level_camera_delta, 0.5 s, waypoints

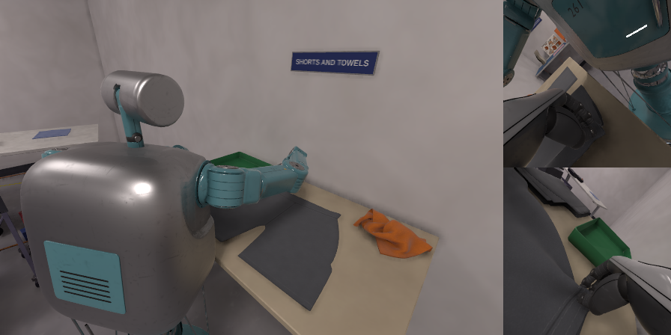R 136 586 1039, 0 100 0, -70 0 71, 0, tips 18 43 122, 24 58 125, 4 55 124. L -235 556 812, 0 100 0, -69 0 72, 0, tips 16 -42 122, 21 -57 125, 5 -57 125. Base. Camera 1438, 1 42 91, 100 -2 0

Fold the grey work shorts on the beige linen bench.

R503482497t501523489i496480492m501493497 L518447482500500500500t503476489i498517493m500509496 B500500500
